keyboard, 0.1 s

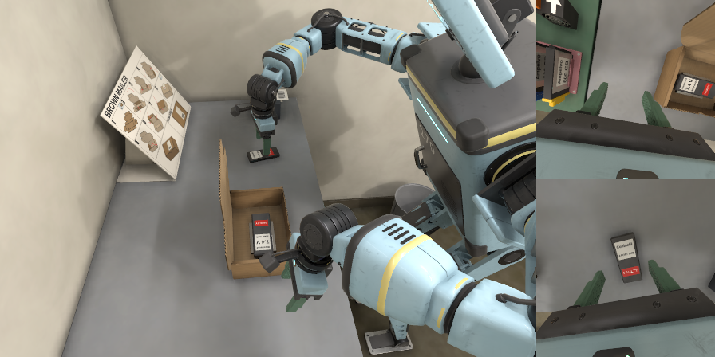R -19 736 879, -1 100 1, -29 -1 96, 76. L 42 647 314, -26 97 -2, -10 0 100, 60. Base. Camera 801, 0 72 70, 100 0 0

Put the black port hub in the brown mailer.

R> f12 w1
